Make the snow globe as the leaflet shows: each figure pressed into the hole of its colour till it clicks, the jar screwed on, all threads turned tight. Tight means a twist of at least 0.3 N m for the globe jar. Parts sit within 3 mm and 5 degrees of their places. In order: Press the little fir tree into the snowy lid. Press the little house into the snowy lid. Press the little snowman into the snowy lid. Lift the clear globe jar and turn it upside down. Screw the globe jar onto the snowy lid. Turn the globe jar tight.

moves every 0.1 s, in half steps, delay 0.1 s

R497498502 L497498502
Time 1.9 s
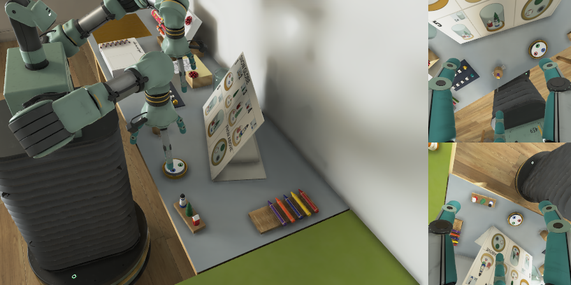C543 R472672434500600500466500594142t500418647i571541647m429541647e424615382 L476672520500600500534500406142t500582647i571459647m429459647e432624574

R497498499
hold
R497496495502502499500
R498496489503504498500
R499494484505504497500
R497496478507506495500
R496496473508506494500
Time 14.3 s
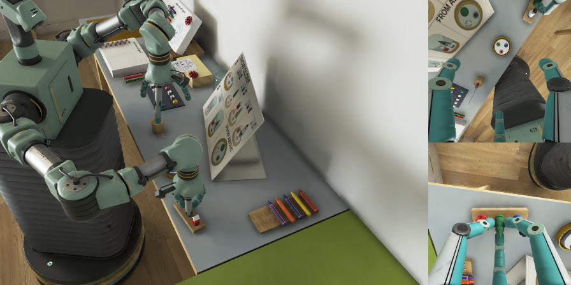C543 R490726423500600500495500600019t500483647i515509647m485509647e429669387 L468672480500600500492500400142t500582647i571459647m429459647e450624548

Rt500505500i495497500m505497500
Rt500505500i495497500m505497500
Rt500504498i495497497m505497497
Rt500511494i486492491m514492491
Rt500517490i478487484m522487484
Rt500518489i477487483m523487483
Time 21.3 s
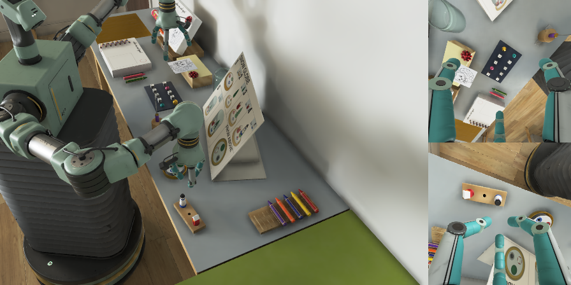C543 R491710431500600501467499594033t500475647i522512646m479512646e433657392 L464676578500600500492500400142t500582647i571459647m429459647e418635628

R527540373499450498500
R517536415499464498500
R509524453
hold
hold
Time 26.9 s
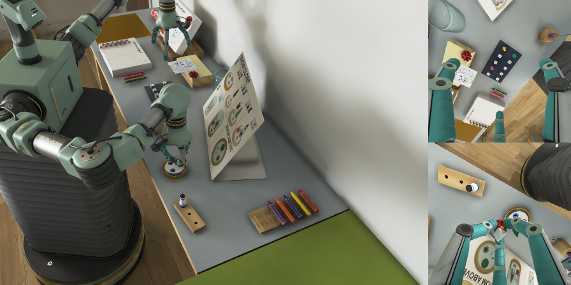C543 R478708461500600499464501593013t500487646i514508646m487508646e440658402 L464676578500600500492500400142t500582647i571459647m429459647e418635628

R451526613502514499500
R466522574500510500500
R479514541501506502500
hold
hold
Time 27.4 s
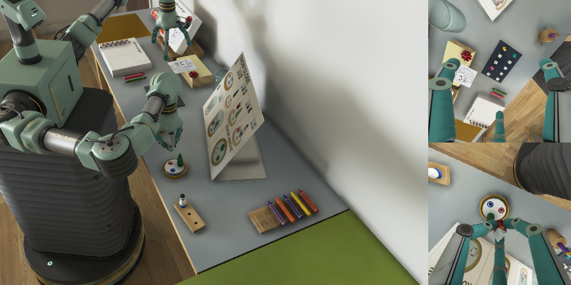C543 R471711476500600499470501595013t500487646i514508646m487508646e446662411 L464676578500600500492500400142t500582647i571459647m429459647e418635628

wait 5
R498498497
hold
hold
R498508497502500499500
R498520497
R496542498503502501500
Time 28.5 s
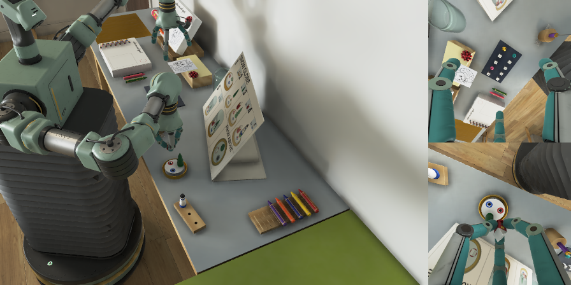C543 R471713476500600500470500595013t500487646i514508646m487508646e445663411 L464676578500600500492500400142t500582647i571459647m429459647e418635628

R496560498503502501500
R496572498
R497574499
R499562498
R497548499t500507497i488494494m512496494
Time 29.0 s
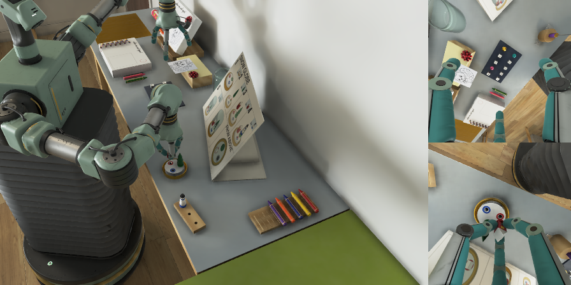C543 R471724476500600501471499596013t500487646i514508646m487508646e445672410 L464676578500600500492500400142t500582647i571459647m429459647e418635628

R499534498
R498526497
R498520497
hold
R497510499t500507496i485494492m513495493
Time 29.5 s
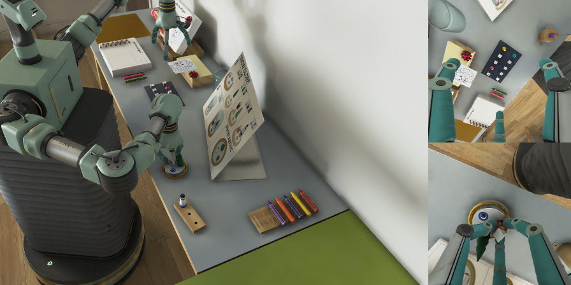C543 R471730476500600501471499596013t500488646i514508646m487508646e445675410 L464676578500600500492500400142t500582647i571459647m429459647e418635628

Rt500508496i484493491m514494492
Rt500509495i482492490m516493491
Ri482493491
Rt500509496i483493491
hold
Rt500507497i487495494m512495494
Rt500502499i495498498m504498498
R496504498t500499500i501500500m499500500
R497500499t500498500i502501500m498501500
R497496499t500497500i503502500m498502500
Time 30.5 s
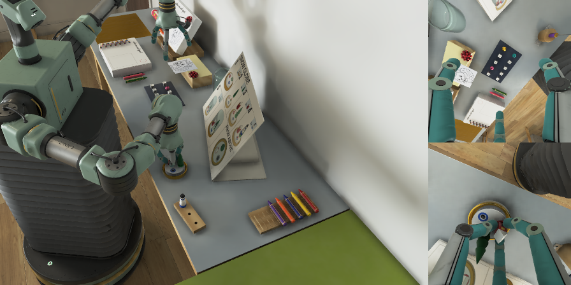C543 R471730476500600501471499596015t500487645i515507645m486508645e445675410 L464676578500600500492500400142t500582647i571459647m429459647e418635628

Rt500495500i504503500m497503500
R497492499t500491501i506505501m494504501
R496476498t500491501i504503501m496502501
R498452497t500495501i502502501m497501501
R500420490502502499500
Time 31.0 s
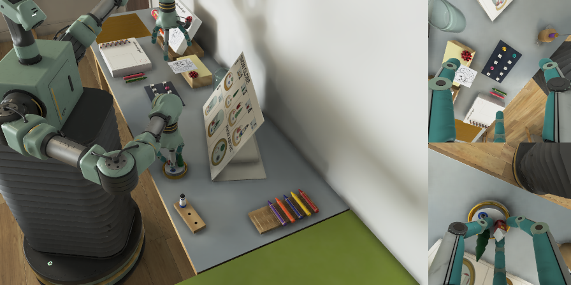C543 R471728476500600501471499596030t500477646i521512646m481512646e445674410 L464676578500600500492500400142t500582647i571459647m429459647e418635628

R505398475500504500500t500499500i499500500
R517398440500510500500t500500501
R527414404500516500500
R537442370500520500500
R543466350500522500500
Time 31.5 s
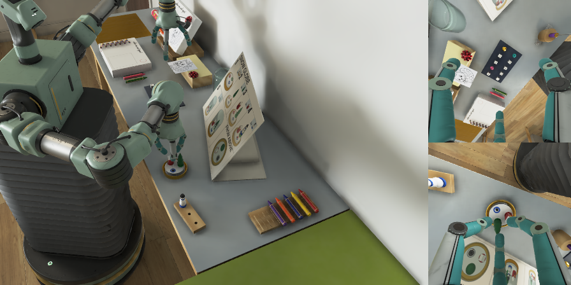C543 R475712464500600501478499597031t500476647i520512646m480512646e441662402 L464676578500600500492500400142t500582647i571459647m429459647e418635628

R544490341498522501500
R544508344497522499500
R539526362497520499500
R530538388497518499500
R517534425
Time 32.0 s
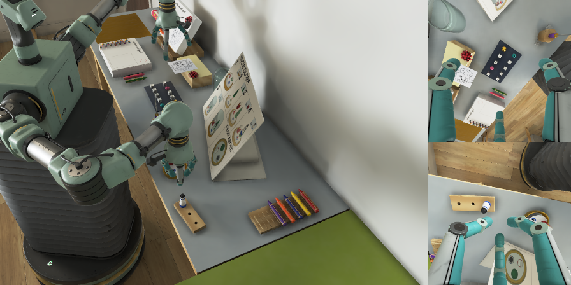C543 R483713437500600501491499600030t500476647i520512646m480512646e431662389 L464676578500600500492500400142t500582647i571459647m429459647e418635628

R509522460
R503508483499504498500
hold
hold
hold
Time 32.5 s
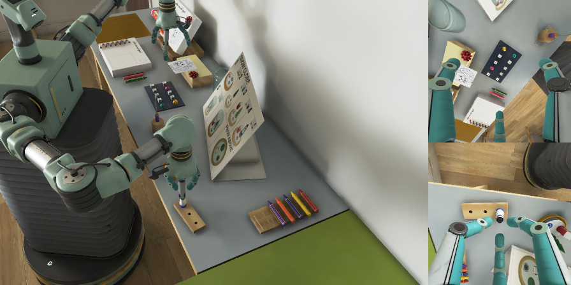C543 R485716431500600500495500600030t500476647i520512646m480512646e430664388 L464676578500600500492500400142t500582647i571459647m429459647e418635628

hold
hold
hold
R497498502
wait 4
R497512499
R496528498500498500500
R496552498
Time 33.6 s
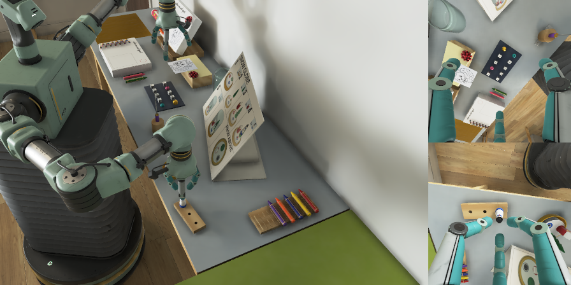C543 R485717432500600500495500600030t500476647i520512646m480512646e430665388 L464676578500600500492500400142t500582647i571459647m429459647e418635628

R496566498
R497562499
R497548499
R497526499
R497512499
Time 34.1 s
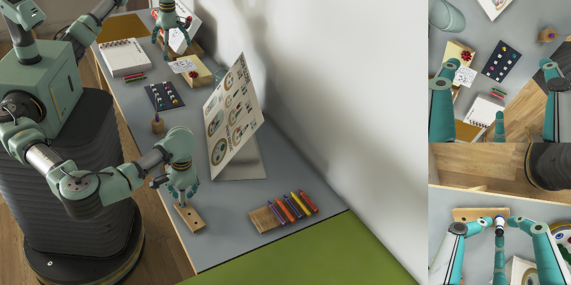C543 R484728432500600500494500600030t500476647i520512646m480512646e430671387 L464676578500600500492500400142t500582647i571459647m429459647e418635628

hold
Rt500505499i497498500m503498500
Rt500506499i496498500m504498500
Rt500506500i496498500m504497500
Rt500505500i496498500m504497500
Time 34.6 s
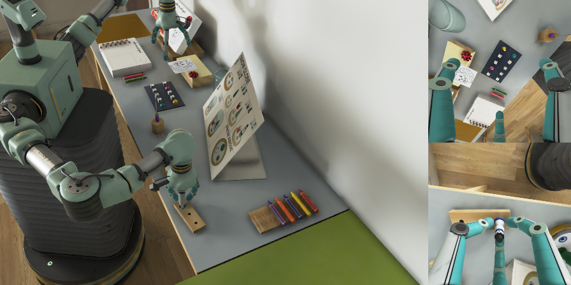C543 R484729432500600500494500600023t500481646i517510647m483510647e430671387 L464676578500600500492500400142t500582647i571459647m429459647e418635628

Rt500505500i496497500m504497500
Rt500505500i496497500m504498500
Rt500505500i496497500m505498500
Rt500499500i495498500m505498500
Rt500501499i498499499m502499499
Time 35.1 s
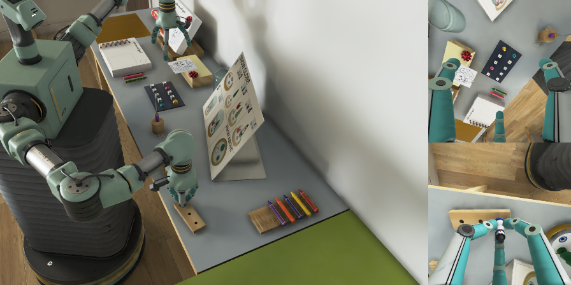C543 R484729432500600500494500600011t500487647i513507647m488507647e430671387 L464676578500600500492500400142t500582647i571459647m429459647e418635628

Rt500507497i493496496m507496496
Rt500507497m507496495
Rt500507497i492496495m508495495
Rt500507497i490495495m509495495
Rt500508497m510495495
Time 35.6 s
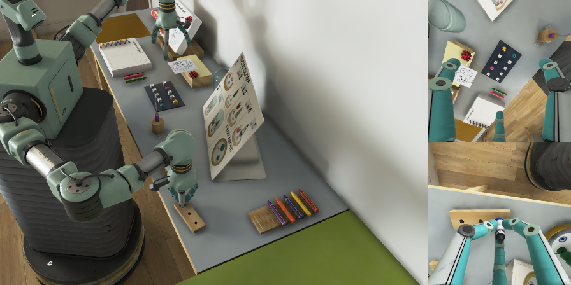C543 R484729432500600500494500600009t500488646i512506646m489506646e430671387 L464676578500600500492500400142t500582647i571459647m429459647e418635628

Rt500509496i489494494m511494494
Ri488493493m512493493
Rt500510495i486492492m513492492
hold
R497490499t500511494i485491491m515492491
R497478499t500512493i484491490m516491490
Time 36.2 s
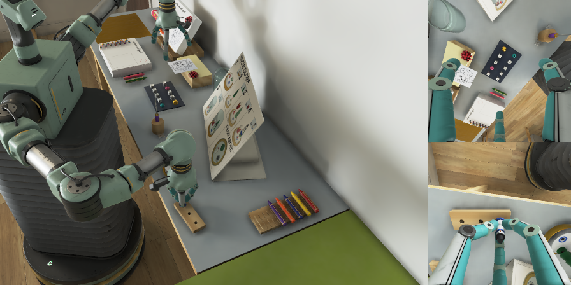C543 R484729432500600500494500600008t500489646i511506646m489506646e430671387 L464676578500600500492500400142t500582647i571459647m429459647e418635628

R497446499t500513493i483491489m517491489
R498412504i482490488m518490488
R494386519500506500500t500514492i481489487m519489487
R486378543500512500500t500515492i480489487m520489487
R475396580500520500500t500516491i479488486m521489486
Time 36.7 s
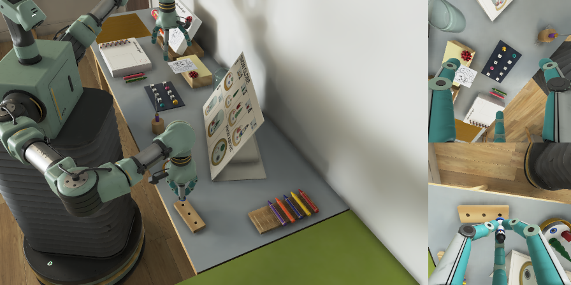C543 R484714434500600500496500600007t500490646i511506646m489507646e430663388 L464676578500600500492500400142t500582647i571459647m429459647e418635628

R465424611500526500500i478488484m522488485
R457460636500530500500t500517490i477487484m523487484
R454486645500532500500
R458510633500530500500
R463524610500526500500
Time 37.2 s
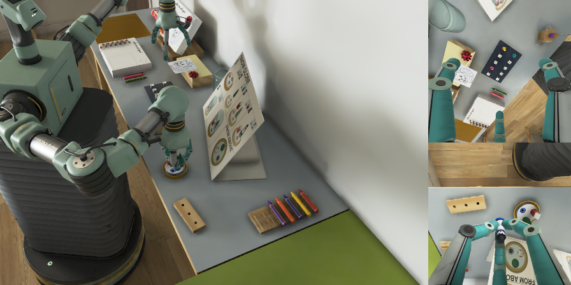C543 R478705455500600499513501599007t500490646i511507646m489507646e439659400 L464676578500600500492500400142t500582647i571459647m429459647e418635628

R474524571501518502500
R485516539i476487483
hold
hold
hold
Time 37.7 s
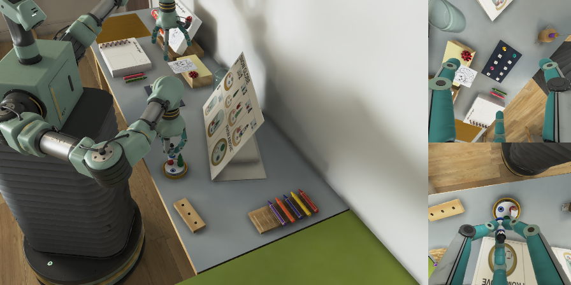C543 R474709467500600499522501597007t500490646i511507646m489507646e443663405 L464676578500600500492500400142t500582647i571459647m429459647e418635628

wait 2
R496506498503500498500
R494518499505500497500
R494540499507500495500
R494560499507500495500
R496572498
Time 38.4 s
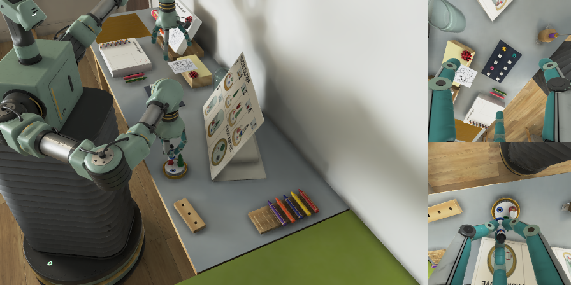C543 R474712467501600502522498597007t500490646i511507646m489507646e442667403 L464676578500600500492500400142t500582647i571459647m429459647e418635628

R496574498503500498500i476488483m523488484
R497562499
R497548499
R497534499
R497526499
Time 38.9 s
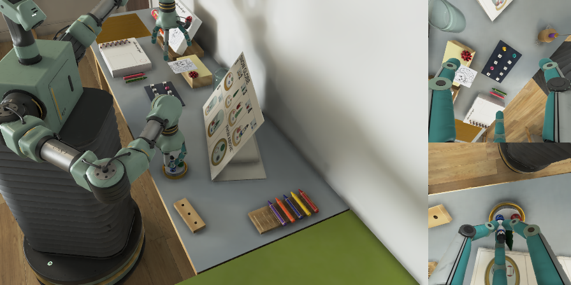C543 R473725467502600504522496597007t500490646i511507646m490507646e441676402 L464676578500600500492500400142t500582647i571459647m429459647e418635628

R499518498
R499512498
hold
hold
Ri476489484m523489485
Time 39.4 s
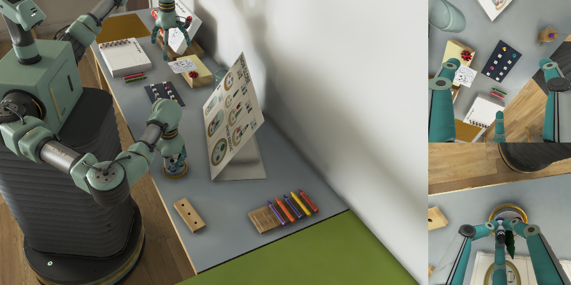C543 R473727467503600504522495597007t500490646i511507646m489507646e441677402 L464676578500600500492500400142t500582647i571459647m429459647e418635628

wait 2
Rt500509495i487494493m512494493 L509498503500488500500t500492500i493504500m507504500
R496504498t500499500i499500500m501500500 L520500511500472500500t500488500i489506500m511506500
R497502499t500498500i501501500m499501500 L539502525500444500500t500489500i490506500m510506500
R497498499t500497500i502501500m498501500 L551502540500422500500t500492500i491505500m509505500
R497496499t500497500i503502500m497502500 L560504553500404500500t500494500i496502500m504502500
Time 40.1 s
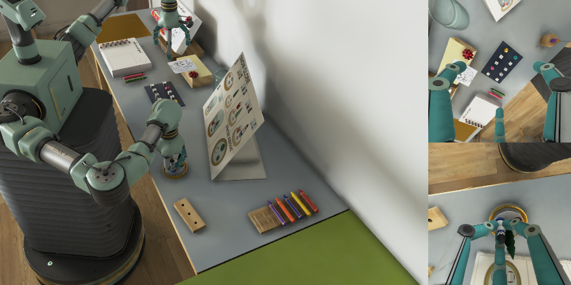C543 R473727467502600504522496597011t500488646i512508646m488508646e441677402 L467676580500600500508500400123t500570647i560465647m440465647e419635628

R497490499t500491500i507504500m493504500 L562504562500396500500t500496500i497502500m503502500
R496466498t500490501i508504500m492504500 L561506565502394499500t500500501i491505501m509505501
R496440498504496499500t500495501i504501500m497501500 L561506568502394499500t500502500i499501500m501501500
R498418497512480497500t500491500i508504500m492504500 L561508565502394499500t500497500i495503500m505503500
R497410495524460493500t500484500i513508500m486507500 L564508563502394499500t500486500i485509500m515509500
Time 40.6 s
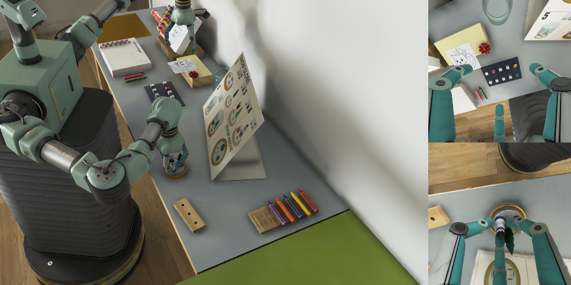C543 R473723467502600505522495598028t500478646i520511646m481511646e441673401 L480678592500600500569500428109t500566647i553470647m447470647e422638627

R495412493534438486500t500477500i520511500m480511500 L569510555502392499500t500499499i503498499m497498499
R494416495543422481500t500475500i523513500m477513500 L574512549502392499500
R491422494547414473500t500474500i524513500m476514500 L578514536502392499500
R490426492550412466500t500479500i519511500m481511500 L581516527502394499500
R488426493549412459500e450536445 L583520511502394499500
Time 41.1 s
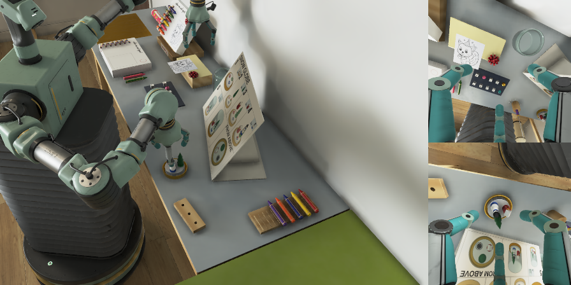C543 R473705467505594533472470591105t500439647i552530647m448530647e433672391 L495681603500600500600500497111t500564646i555468646m445468646e429640622

R486428493551414453500e452538451 L583522497500394500500
R481428494549418447500 L581526481502392499500
R480430492547422441500 L576532470502392499500
R477430494548426436500 L569538460502392499500
R472432495546430430500 L560546457501396497500
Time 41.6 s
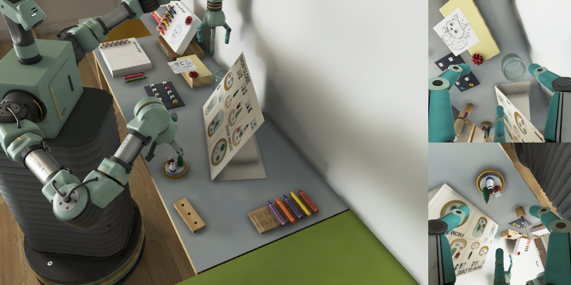C543 R470693467507578562424464554115t500434647i557533647m443533647e424679382 L510685601499600500582501557112t500564646i555468646m445468646e443643609

R469434497547434424500 L545562462499410498500
R466436496547440420500 L529578471499430498500
R464438498547446417500 L515588483500456500500
R460440498545452414500 L506586491500476500500e511566502
R457442498546458411500 L501562497
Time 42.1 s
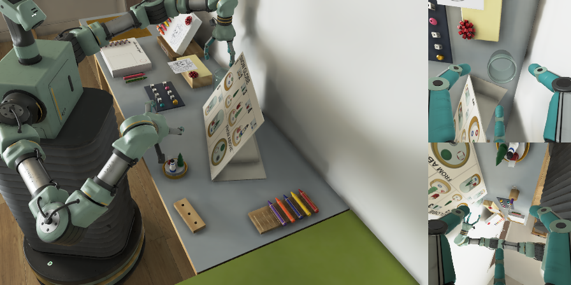C543 R465680467509551586401500510115t500434647i557533647m443533647e414689376 L518699595500600500544500590112t500564646i555468646m445468646e448653605

R456444499546464408500 L497536499
R453446498547470405500
R451448499546478404500
R453454498541484411500
R458462499536490422500
